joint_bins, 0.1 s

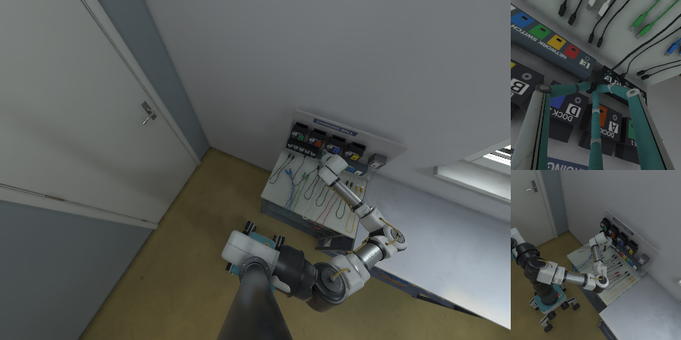R joints 62 44 -77 108 38 -68 -26, 709 -156 964, 59 9 -80, -9 99 5, 4, tips 0 -17 197, 3 2 199, -4 2 199. Torso joints 429. Base. Camera 38 17 1932, 38 18 -91, 41 -91 0

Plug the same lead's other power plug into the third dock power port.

128 128 128 128 128 128 128 80 128 128 128 128 128 128 128 128 128 128 128 128 128
